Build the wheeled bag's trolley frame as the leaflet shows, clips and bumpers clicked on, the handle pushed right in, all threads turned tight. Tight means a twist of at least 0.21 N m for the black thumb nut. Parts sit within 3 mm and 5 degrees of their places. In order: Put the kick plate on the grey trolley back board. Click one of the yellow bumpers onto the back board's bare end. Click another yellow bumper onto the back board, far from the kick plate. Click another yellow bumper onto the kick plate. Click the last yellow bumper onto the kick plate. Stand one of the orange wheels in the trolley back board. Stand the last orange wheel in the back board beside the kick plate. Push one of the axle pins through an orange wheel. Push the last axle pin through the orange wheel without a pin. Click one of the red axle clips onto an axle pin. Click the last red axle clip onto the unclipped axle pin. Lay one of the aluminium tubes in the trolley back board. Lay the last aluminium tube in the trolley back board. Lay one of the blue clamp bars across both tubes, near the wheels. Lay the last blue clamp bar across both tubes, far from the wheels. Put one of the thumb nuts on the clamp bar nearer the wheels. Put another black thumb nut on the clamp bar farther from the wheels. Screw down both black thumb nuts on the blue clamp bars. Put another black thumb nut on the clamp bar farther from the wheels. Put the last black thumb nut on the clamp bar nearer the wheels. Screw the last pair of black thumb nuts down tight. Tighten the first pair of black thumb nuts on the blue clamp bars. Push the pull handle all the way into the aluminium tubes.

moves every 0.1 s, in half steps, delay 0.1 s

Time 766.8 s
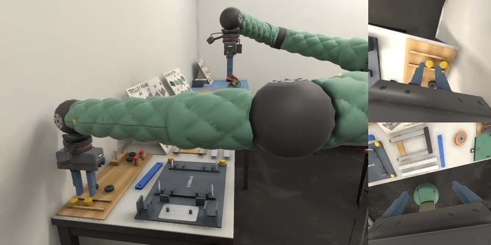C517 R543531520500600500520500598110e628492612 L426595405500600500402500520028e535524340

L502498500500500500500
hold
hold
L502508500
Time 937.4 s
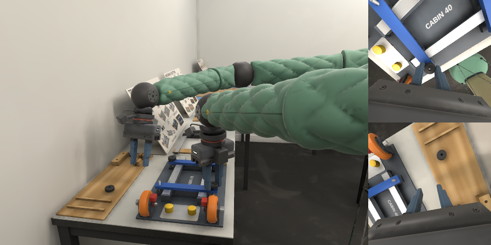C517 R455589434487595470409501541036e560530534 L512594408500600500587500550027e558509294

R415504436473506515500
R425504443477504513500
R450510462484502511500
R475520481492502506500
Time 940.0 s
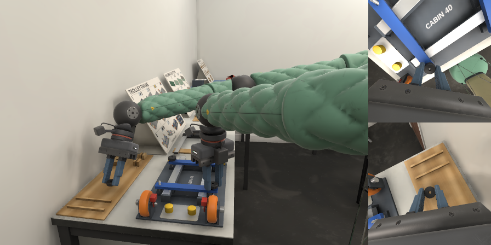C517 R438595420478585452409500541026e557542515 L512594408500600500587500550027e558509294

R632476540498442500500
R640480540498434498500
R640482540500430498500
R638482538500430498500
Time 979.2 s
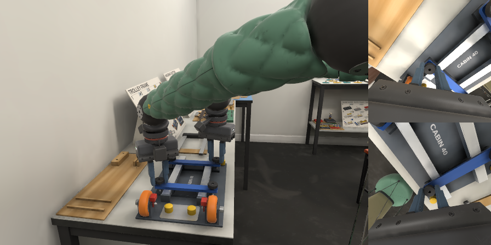C517 R520593448500600500413500550027e572524562 L474594416500600500595500533026e545492320

R502496502500590500500 L502498500500590502500e490526508
R502496502500612500500 L502498500500612502500
R502496502500616500500 L502498500500616500500e492528504
R502496502500618500500 L502496500500618500500
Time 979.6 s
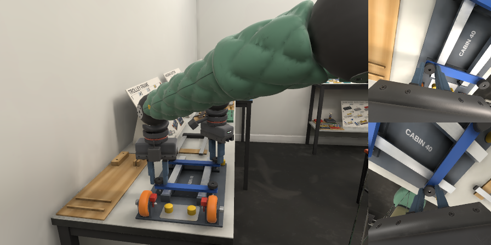C517 R520594448500600500450500586027e572525562 L474594416500600500598500481026e545495319

R502496502500618500500 L502498500500616502500e490526508
R504496502500616500500 L502498502500616502500
R504496502500616500500e496508494 L502498502500618500500e490524510
R504496502500616500500 L502496500500616500500
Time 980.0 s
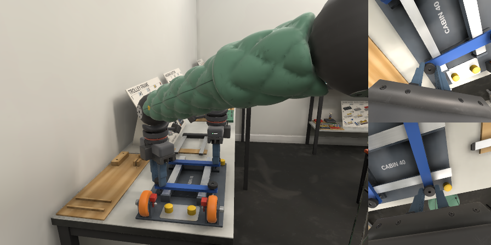C517 R520594448500600500531500595027e572527562 L474594416500600500552500414026e545498318

R504496502500620500500 L502496500500618502500e492526506
R504496502500620500500 L502496500500618502500e492526506
R504496502500618500500 L502498502500618500500e492524508
R504496502500618500500 L502498502500618500500e491522512
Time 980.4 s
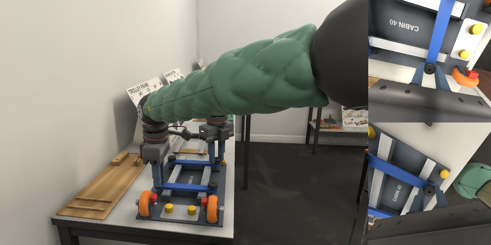C517 R520594448500600500591500541027e572528562 L474594416500600500472500404026e545501317

R504496502500618500500 L502498500500618500500
R504496502500616500500 L502498500500618500500e492522508
R502496502500618500500 L502496500500618500500
R502496502500618500500 L502496500500616500500e492520510
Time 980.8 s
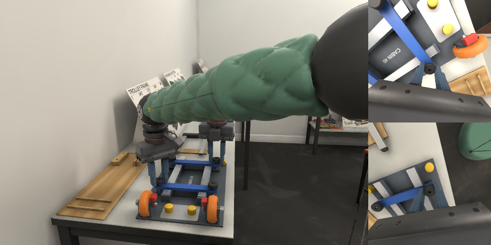C517 R520594448500600500592500460027e573529562 L474594416500600500410500457026e545504316

R504496502500616500500 L502496500500616500500
R504496502500616500500 L502498500500616500500e492520510
R504496502500618498500 L502498500500618500500
R504496500500616498500e498512492 L502498500500616500500e493516512
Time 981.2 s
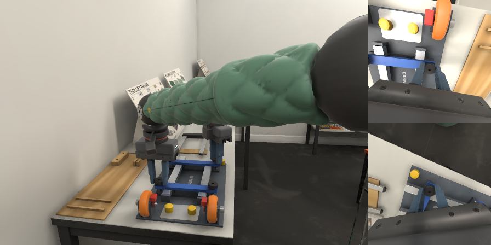C517 R520594448500600500531500405027e573532562 L474594416500600500408500538026e545506315

R504496500500618500500 L502496500500618500500
R504496500500616500500 L502496500500616500500e493516512
R504496502500618500500 L502496502500618500500
R504496502500618500500 L502498502500618500500e493516512
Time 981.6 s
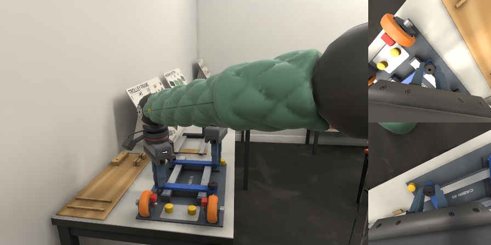C517 R520594448500600500451500413027e573533562 L475594416500600500466500594026e545508314

R502496502500618500500 L500498502500618500500
R502496502500618500500 L500498502500618500500e493514512
R502496502500610500500 L502496502500610502500
R504496502500570500500 L502496502500570502500
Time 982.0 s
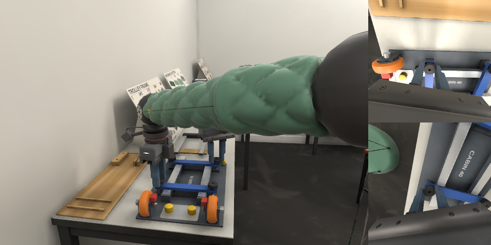C517 R520594448500600500402500479027e573536562 L474594416501600500548500588026e545510314

hold
L502496502500504500500
hold
R502496502500500500510 L502496500500500500510
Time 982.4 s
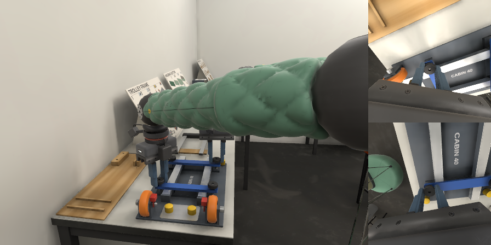C517 R520594448500600500400500510027e573538562 L474594416500600500572500569026e545510314

R502496502500500500508 L502496500500500500509
hold
hold
R502498500500492500500 L502498502500492500500
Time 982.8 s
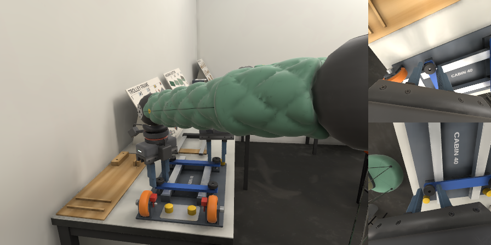C517 R520594448500600500401500510035e573538562 L474594416500600500572500569035e545510314

R502498500500452500500 L502498502500454500500e493504514
R504498500500410500500 L502496502500412500500e493496516
R504496502498388500500e496486496 L502494502500388500500
R502496502498382500500 L502496502500382500500
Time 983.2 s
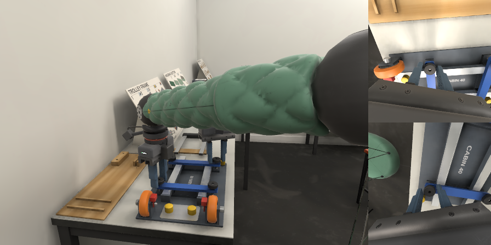C517 R520594448500600500405500468035e573536562 L474595415500600500538500592035e545509314

R500494502500384500500 L502496502500382500500e493502514
R502498500500382500500 L504498500500382500500
R502498500500382500500 L502496502500382500500e491498518
R504498502500382500500 L502498502498384500500
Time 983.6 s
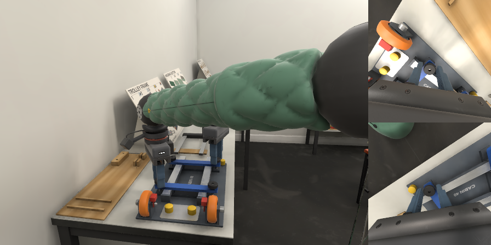C517 R520594448501600500459500409035e573533562 L474594415500600501457500590035e545508314

R502496502498382500500 L502494502498382500500e491500518
R502496502498382500500 L504496502500382500500e493502514
R502496502500382502500 L502496502500382500500
R502496500500382502500 L502496500500384500500e491500518
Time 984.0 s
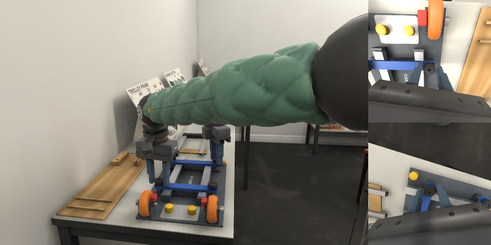C517 R520594448500600500550500413035e572531562 L474594416500600500402500519035e545506315

R502498502500382500500 L502496500500382500500
R502498502500382500500 L502494502500382500500e491494520
R502498502500384500500 L504498502500382500500
R502496500498382500500 L502496502500382500500e491494520
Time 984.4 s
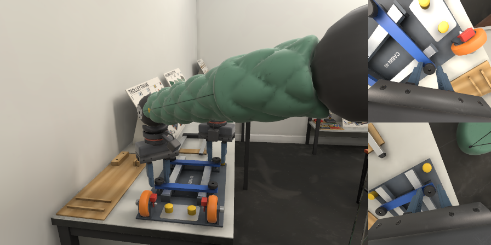C517 R520594448500600501595500469035e572529562 L474594416500600500414500449035e545504316

R502496500500382500500 L502496500500382500500
R502496502500384500500 L502494500500384500500e491494520
R504496502500384500500 L504498500500384500500
R502496502500382500500 L502496502500382500500
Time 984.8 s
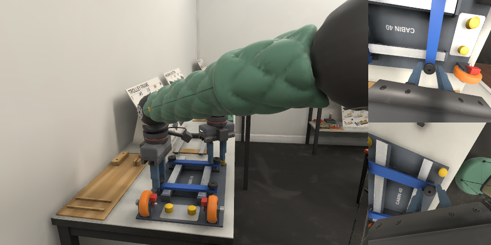C517 R520594448500600500586500550035e572528562 L474595415500600500481500402035e545501317

R502496502500384500500 L502496502500384500500e491498520
R502498500500384500500e496496492 L502496502500384500500
R504498502500384500500 L502494502500384500500
R504496500500382500500 L504496502500384500500e491498520
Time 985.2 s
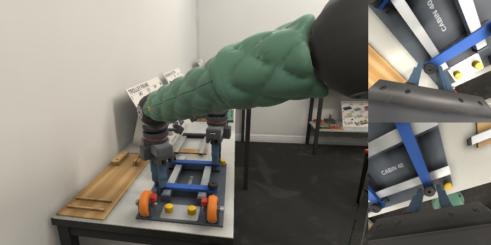C517 R520594448500600500511500599035e572526562 L474594416500600500568500427035e545497318

R502498502500382500500 L504498500500384500500
R500496500500384500500 L502496502500384500500e491496522
R502496502500384500500 L502496500500382500500
R502496502500392500500 L502496500500390500500e491490524
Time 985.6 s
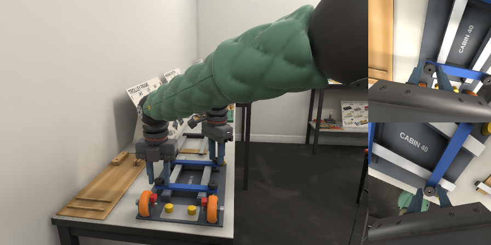C517 R520594448500600500442500581035e572525562 L474594416500600500600500490035e545495319

R502498502500428500500 L502496500500428500500
R502496500500472500500 L502494502500472500500
hold
R502498502500500500465 L502498502498500500465
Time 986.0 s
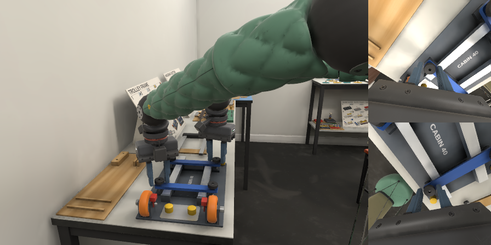C517 R520594448500600500413500550035e572525562 L474594416500600500594499533035e545492320

R502498502
L502496502
hold
hold
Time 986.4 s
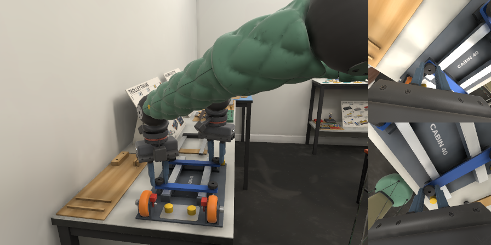C517 R520594448500600500413500550027e572525562 L474595416500600500595500533027e545492321

hold
R504496502500508500500 L502496500500508502500
R504496502500546500500 L502496500500548502500
R504496502500590500500 L502496500500590500500e492526504
R502496502500612500500 L502496500500610500500
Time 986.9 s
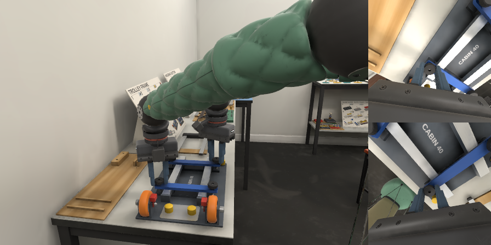C517 R520594448500600500426500567027e572525562 L474595416500600500599500511027e545493320

R502496502500618500500e496506494 L502496500500616500500e492532502
R502496502500620500500 L502496500500618500500e492530504
R504496502500618500500 L502496500500618500500
R504496502500618500500 L502496502500618500500e492526506
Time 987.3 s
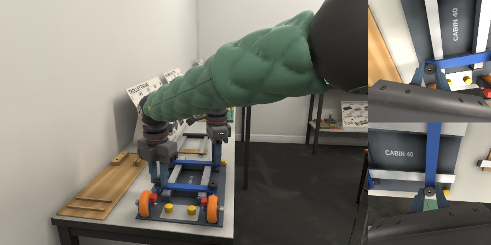C517 R520594448500600500500500600027e572525562 L474595416500600500576500435027e545497318

R504496502502618500500 L502496502500618500500
R504496502500616500500 L502496502500618500500e490524510
R502496502500618500500 L502496500500618500500
R502496502500616500500 L502496502500616500500e492522508
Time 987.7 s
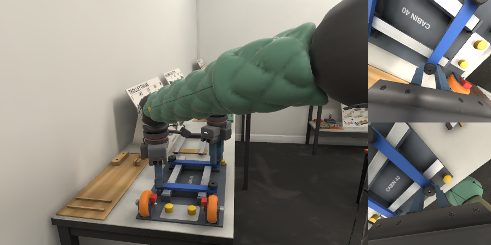C517 R520594448500600500574500568027e572527562 L474595416500600500502500400027e545500317

R502496502500618500500 L502496502500618500500
R504496502500616500500 L502496502500616500500e492518510
R504496502500620500500 L502496500500618500500
R504496502500616500500 L502496500500616500500e491522512
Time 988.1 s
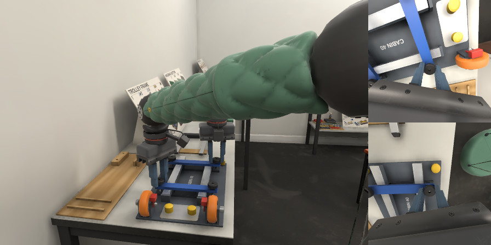C517 R520594448500600500600500490027e572529562 L474595416500600500427500432027e545503316

R502496502500616500500 L502496500500618500500
R502496502500618500500e498512494 L502496500500618500500e492520510
R504496500500616500500 L502496500500616500500
R504496500500616500500 L502496500500616500500e492518510
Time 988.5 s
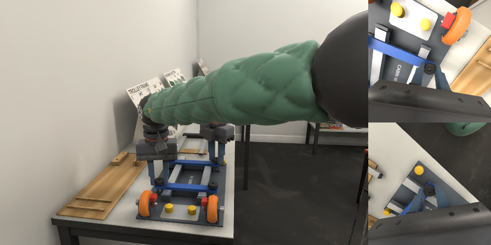C517 R520594448500600500559500420027e573531562 L474595416500600500400500508027e545505315

R504496502500618500500 L502496500500618500500
R502496502500616500500 L502496502500616500500e491516514
R502496502500618500500 L502496502500618500500
R502496502500620500500 L502496502500620500500e491518514
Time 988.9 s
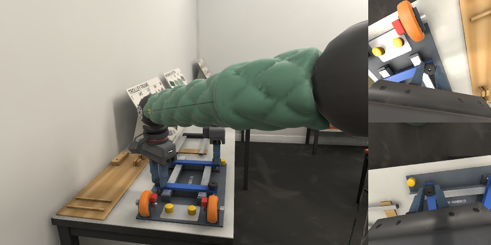C517 R520594448500600500471500404027e573533562 L474595416500600500448500585027e545508314

R502496502500618500500 L502496502500618500500
R504496502500618500500e498514494 L502496502500618500500e493514512
R504496502500618500500 L502496500500618500500
R502496500500618500500 L502496500500618500500e493514512
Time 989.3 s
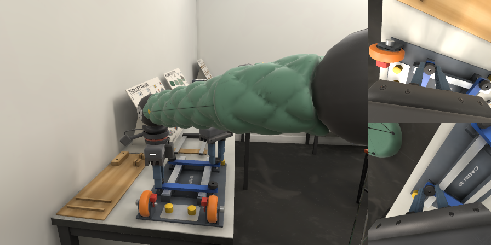C517 R520594448500600500414500449027e573535562 L474595416500600500519500598027e545509314

R502496500500608500500 L502496500500608502500
R502496502500570500500 L502496502500572500500
R504496502500530500500
hold
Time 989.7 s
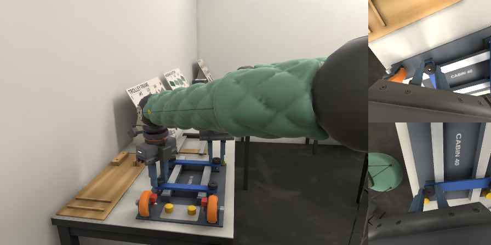C517 R520594448500600500400500509027e573537562 L474595416500600500573500569027e545511314

hold
R504496502500498500510 L502496500500500500510
R502496502500498500508 L502496500500500500508
hold
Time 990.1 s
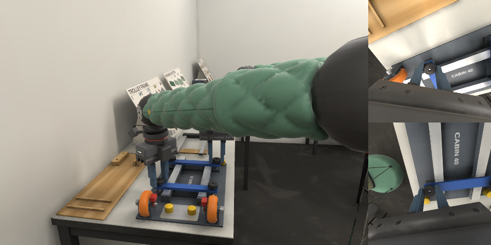C517 R520594448500600500400500510027e573537562 L474595415500600500573500568037e545511314

L502496502
R504498500500492500500 L502496502500492502500
R502498500500454500500 L502496502500454502500e493502514
R502498500500412500500 L502496502500412500500
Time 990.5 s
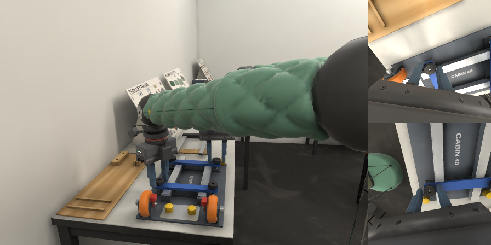C517 R520594448500600500400500504035e573537562 L474595416500600500569500572035e545511314

R502496502500388500500 L502496502500388500500e491500518
R502496502500382500500 L504498500500382500500
R502496502498384500500 L504496500500384500500e491498518
R502496502498384500500 L502494502500384500500
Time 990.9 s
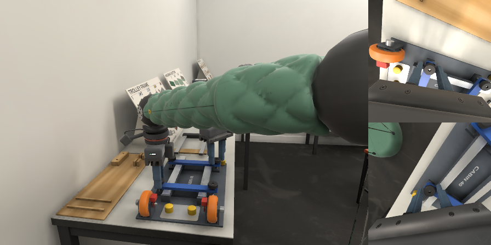C517 R520594448500600500426501432035e573535562 L474595416500600500498500600035e545509314

R502496502500384502500e496490494 L500494502500384500500e491498518
R502496500500382502500 L502498502500382500500
R504498500500384500500 L502496502500384500500e491500518
R504498502500382500500 L504496502500382500500
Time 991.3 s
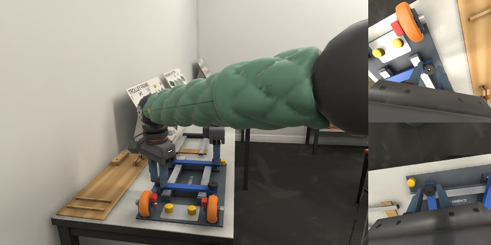C517 R520594448500600500510500401035e573532562 L474595416500600500419500558035e545507315

R502496502500382500500 L502496502500380500500e491500518
R502496502500384500500 L502496500500382500500
R502496500500384500500 L502494500500384500500e493496516
R502498502500382500500 L504496500500382500500
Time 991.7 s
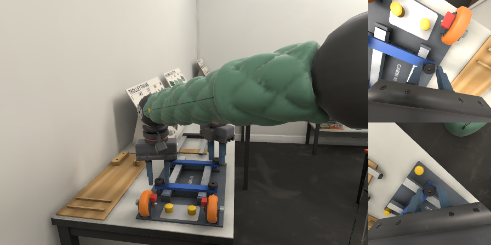C517 R520594448500600501581500442035e572530562 L474595415500600500403500477035e545505315

R502496502498384500500 L502496502500384500500e491494520
R502496502498382500500 L502498502500382498500
R502496500500384500500 L502496502500384500500e491496520
R502498500500382500500e493496488 L502496500500382500500
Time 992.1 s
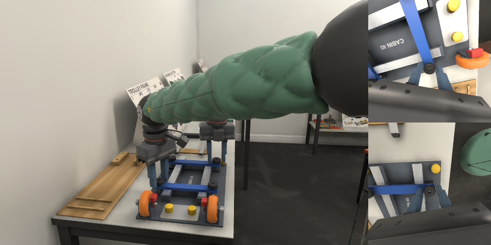C517 R520594448500600500598500520035e572529562 L474595416500600500451500413035e545502316

R502496500500382500500 L502494500500382500500
R502496502500382500500 L504496502500382500500
R504498502500380500500 L504498502500382500500e491500520
R502498502500384500500 L502496502500384500500
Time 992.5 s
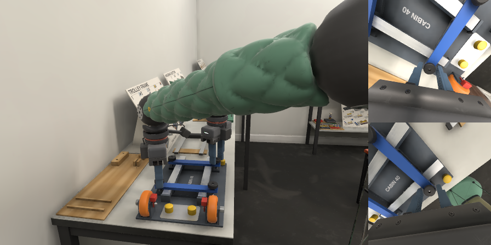C517 R520594448500600500550500587035e572527562 L474595416500600500532500405035e545500317

R502496502500382500500 L502494502500382500500e493492520
R502496502500384500500 L502496502500384500500
R502496500500384500500e496498492 L502496502500384500500e491494522
R502498500500384500500 L502498500500384500500
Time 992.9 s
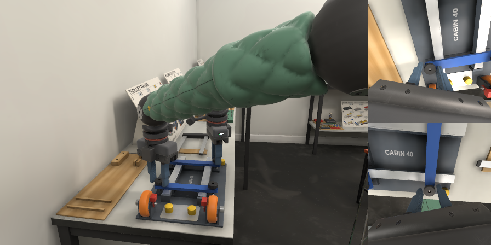C517 R520594448500600500479500598035e572526562 L474595416500600500587500451035e545497318

R502496500500382500500 L502494502500382500500e493490520
R502498502500390500500 L504498500500390500500
R502496502500432500500 L502496502500430500500
R502498502500472500500
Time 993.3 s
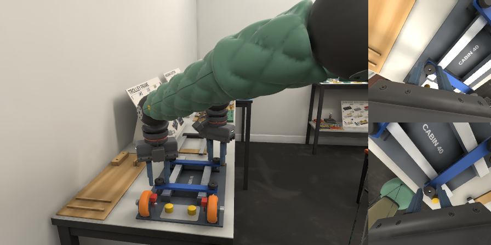C517 R520594448500600500414500552035e572525562 L474595416500600501595500531035e545494320

L502496500
R502498502500500500465 L502496500498500500465
hold
hold
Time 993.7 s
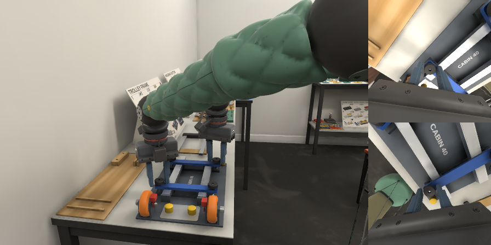C517 R520594448500600500413500550028e572525562 L474595416501600500594499533028e545494320

L502496502
R504496502500508500500 L502496502500508502500
R504496502500546500500 L502496502500546502500e492514510
R504496502500588500500 L502496502500588500500
